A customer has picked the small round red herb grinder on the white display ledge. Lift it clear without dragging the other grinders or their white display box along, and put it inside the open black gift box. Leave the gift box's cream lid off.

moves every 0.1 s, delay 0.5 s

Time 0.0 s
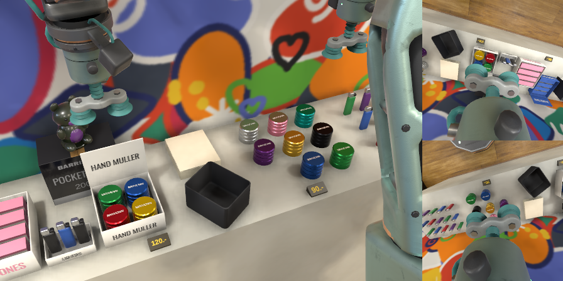C542 R553583395499600500407500463040e621528370 L463582352500600500407500463040e534518327

hold
L500502501500501500500
L499506503500503500500
L498512507500506500500
L497519511500509500500
L496527515500513500500
L495533518500516500500
L495536519500517500500
L495538519500518500500
L494539517500518500500
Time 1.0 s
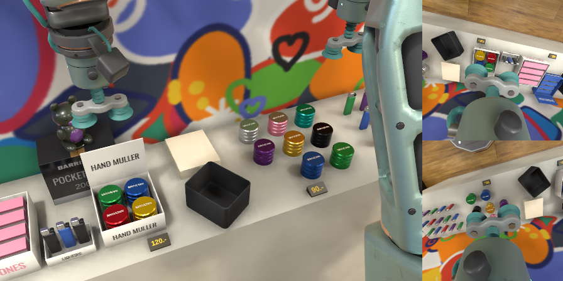C542 R553583395499600500407500463040e621528370 L463587355500600500404500471040e533520331

L494538516501518500500
L494539516501518501500
L495539515500518501500
L495539513500517500500
L495540512501517500500
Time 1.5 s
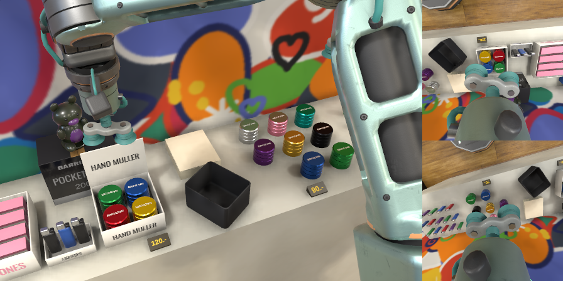C542 R553583395499600500407500463040e621528370 L460605364501600500400501499040e529528342

L496537509501516501500
L497533506500514501500
L498524504500510500500
L499515502501506500500
L499508500501504500500
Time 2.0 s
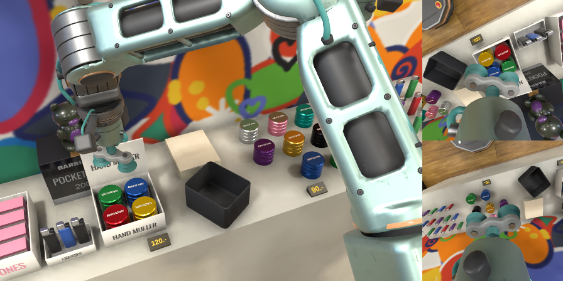C542 R553583395499600500407499463040e621528370 L457627372501600500405501533040e522541354

hold
L500500500
hold
hold
L500502499499500500500
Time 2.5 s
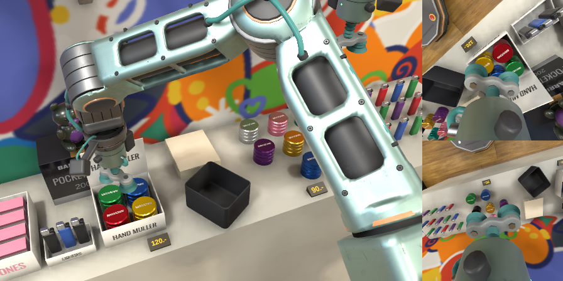C542 R553583395499600500407500463040e621528370 L455641374500600500414500551040e519551360

L500506499
L500514498499500498500e494511504
L499522497498500497500
L498530497497501496500
L499536498497501495460
L499535499498501496500
L500530499499501497500
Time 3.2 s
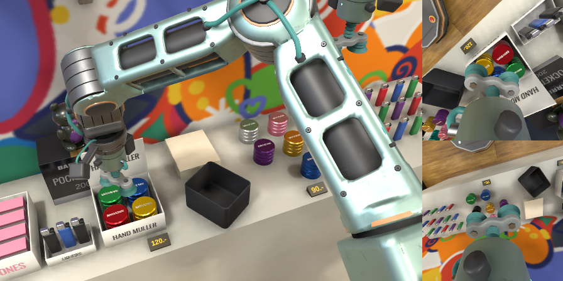C542 R553583395499600500407500463040e621528370 L455643374501600499415501552040e518553361

L500522499
L500514500
L501507500
hold
hold
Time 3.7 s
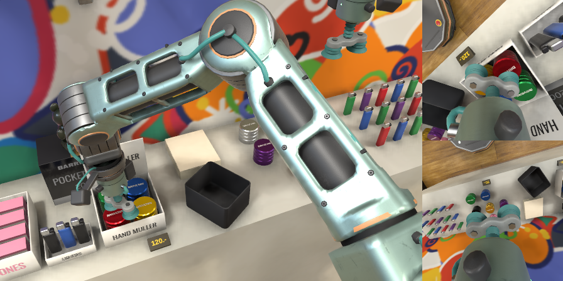C542 R553583395499600500407500463040e621528370 L454661373509599494416511553000e509566363

hold
hold
Le493496494
L500500500e488487487
Le484482481
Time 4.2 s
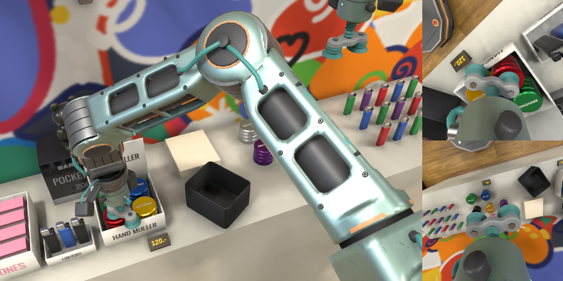C542 R553583395499600500407499463040e621528370 L454665373507600496416509553000e509568364

Le483481479
L500499500e483484479
Le483486478
Le482488477
L501496500e487491483
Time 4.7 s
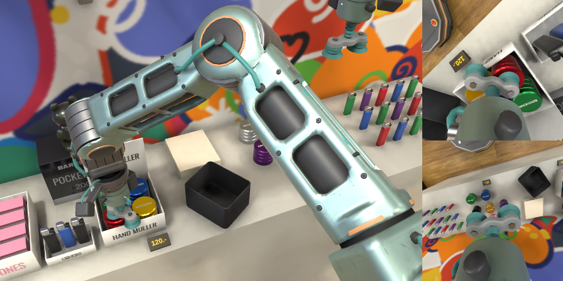C542 R553583395499600500407499463040e621528370 L454665373507600496416508553000e508565362

L501492499e495494491
L501484500e501491494
L501475500498500498500
L502465500499500499500
L503457500
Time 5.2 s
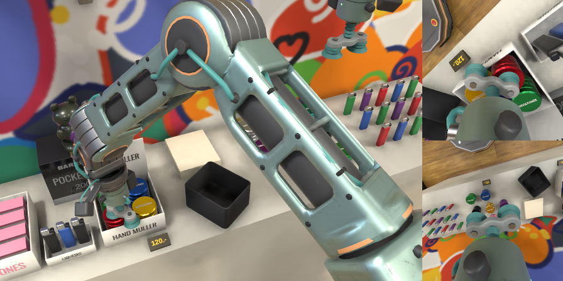C542 R553583395499600500407500463040e621528370 L454665373507600496416508553000e499555350

L512457504499500499500
L528466511499500499500
L540478517499500499500
L546488520499500499500
L548495520500500499500
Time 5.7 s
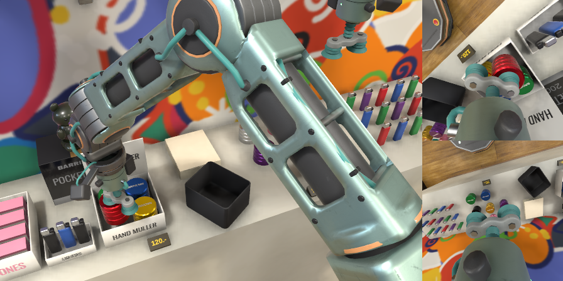C542 R553583395500600500407500463040e621528370 L455652373505600497416506553000e503548347

L548499520500500499500
L547502520
L546504519499500499500
L542506517500500499500
L535507514e510501503
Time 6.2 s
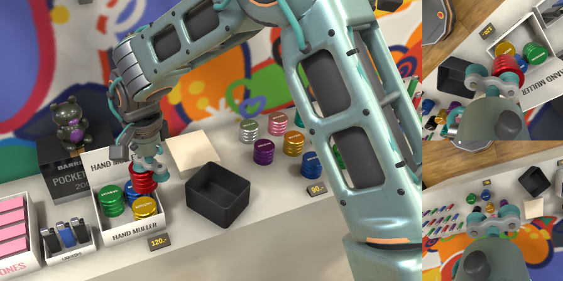C542 R553583395499600500407500463040e621528370 L473638381501600498415502553000e519534345

L524507510499500498500e500502501
L514506506e498502502
L507504502
L503502500498500496500
hold
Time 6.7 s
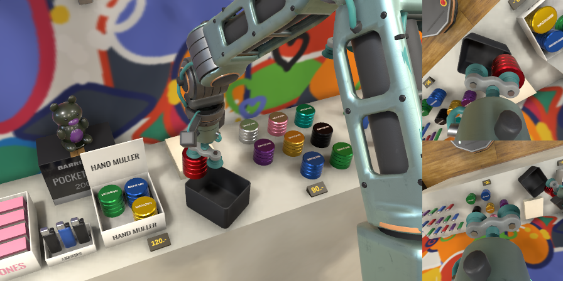C542 R554583395499600500407499463040e621528370 L499641392498600501415498553000e537531349

L499500500498500496500
hold
hold
L501502499498500497500
L501506499
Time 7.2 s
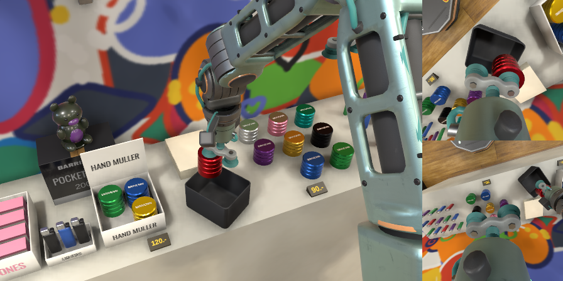C542 R553583395499600500407499463040e621528370 L503642393498600501415498553000e538532350

L501514499
L501522499
L500530499
L500535499
L501535499
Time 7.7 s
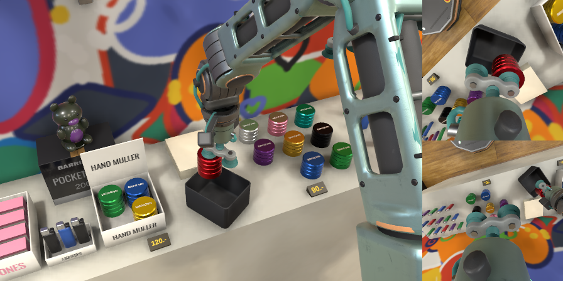C542 R553583395499600500407499463040e621528370 L503643393500600500415500553000e536532350

L501529500
L501520500
L500513500
L500507500
hold
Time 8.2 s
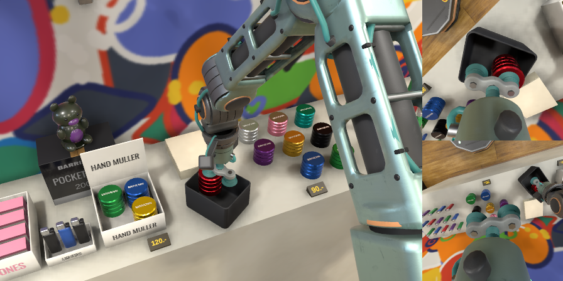C542 R553583395499600500407499463040e621528370 L503658393500600500415500553000e533540357

hold
hold
L501502499499500499530
hold
hold
